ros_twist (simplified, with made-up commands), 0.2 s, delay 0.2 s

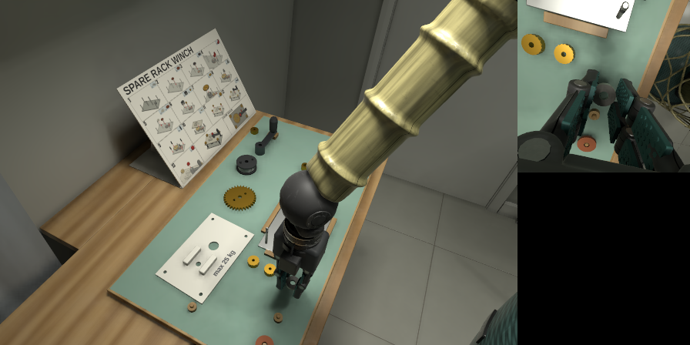R 494 126 82, 1 0 -100, -97 -23 -1, 23. Camera 308 439 701, 49 -54 -69, -73 -69 2

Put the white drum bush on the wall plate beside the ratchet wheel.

twist: {linear: {x: 0.124, y: -0.171, z: 0.087}, angular: {x: -0.02, y: -0.01, z: 0.31}}
gripper: {position: 0.016}
